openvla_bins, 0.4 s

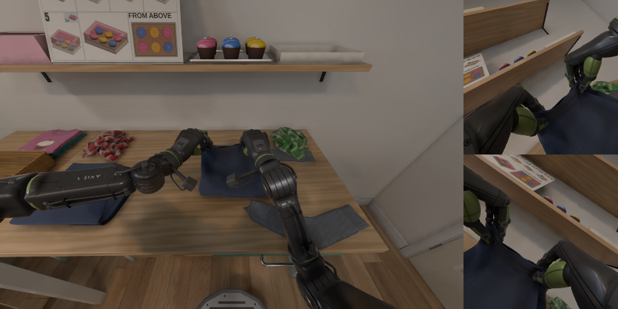R 43 -36 548, -18 0 98, -15 -99 -3, 1, tips 16 37 126, 21 53 126, 6 53 127, -13 47 122, -28 49 109. L -83 -34 541, 37 3 93, -31 95 9, 1, tips 15 -37 125, 21 -53 126, 5 -52 126, -13 -47 121, -28 -49 109. Base. Head 0 41. Camera 1363, 0 -75 -66

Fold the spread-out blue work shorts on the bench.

128 128 128 128 128 128 0 128 128 128 128 128 128 128 128 128 128 128 128 128 128 128 128 128 128 128 128 128 0 128 128 128 128 128 128 128 128 128 128 128 128 128 128 128 136 128 128 128 128
